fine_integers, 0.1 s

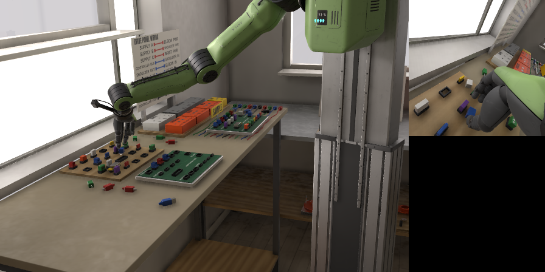R 373 -638 52, 7 -16 -98, -81 -59 3, 34, tips 15 23 124, 24 71 125, 6 72 125, -10 40 66. Base. Camera 1311 617 545, -70 -65 -30, -67 74 -4
37318,-63795,5168,26988,-13724,2083,3387,1528,2261,12391,2387,7131,12520,629,7166,12495,-1018,4034,6555,0,0,0

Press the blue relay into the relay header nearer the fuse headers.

37280,-63729,4743,26914,-13996,2143,3397,1539,2245,12392,2385,7137,12518,627,7172,12491,-1022,4072,6509,3,0,0
